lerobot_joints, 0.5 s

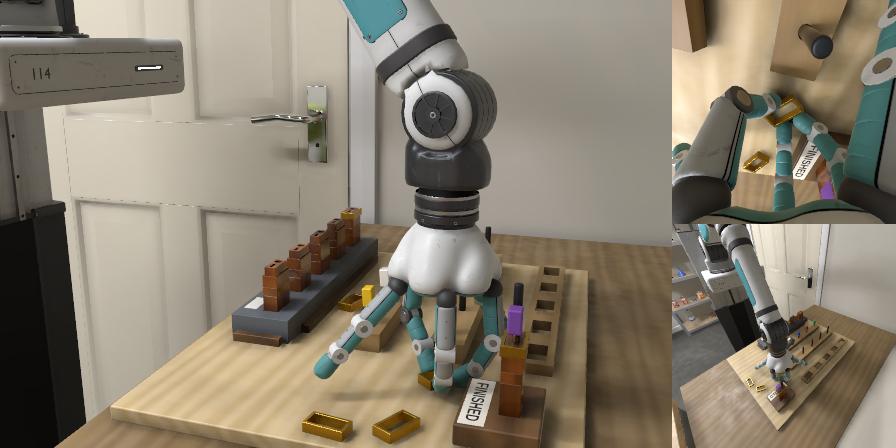R joints 2 61 84 -1 35 31, 652 -25 30, 0 -1 -100, 84 -54 0, 21, tips 0 -19 147, 111 -36 131, 11 15 146, -10 15 147, -112 -36 130. Torso joints 809. Base. Camera 853 -639 343, -44 86 -25, 89 46 -1
{"j1.pos": 2.4, "j2.pos": 60.9, "j3.pos": 84.3, "j4.pos": -0.5, "j5.pos": 34.6, "j6.pos": 30.8, "grip.pos": 13, "thumb_x.pos": 0.0, "thumb_y.pos": -18.6, "thumb_z.pos": 146.6, "index_x.pos": 110.6, "index_y.pos": -36.2, "index_z.pos": 131.3, "middle_x.pos": 10.5, "middle_y.pos": 15.2, "middle_z.pos": 146.2, "ring_x.pos": -10.4, "ring_y.pos": 14.8, "ring_z.pos": 147.3, "little_x.pos": -111.7, "little_y.pos": -36.1, "little_z.pos": 130.3, "t1.pos": 808.6, "forward.pos": 0.0, "left.pos": 0.0, "turn_left.pos": 0.0}

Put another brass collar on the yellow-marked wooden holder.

{"j1.pos": -1.0, "j2.pos": 48.8, "j3.pos": 95.7, "j4.pos": -0.7, "j5.pos": 35.3, "j6.pos": 27.4, "grip.pos": 4, "thumb_x.pos": 0.0, "thumb_y.pos": -11.9, "thumb_z.pos": 143.8, "index_x.pos": 100.8, "index_y.pos": -33.1, "index_z.pos": 139.5, "middle_x.pos": 9.2, "middle_y.pos": 11.6, "middle_z.pos": 144.3, "ring_x.pos": -8.0, "ring_y.pos": 8.8, "ring_z.pos": 144.2, "little_x.pos": -100.0, "little_y.pos": -32.6, "little_z.pos": 139.2, "t1.pos": 808.6, "forward.pos": 0.0, "left.pos": 0.0, "turn_left.pos": 0.0}
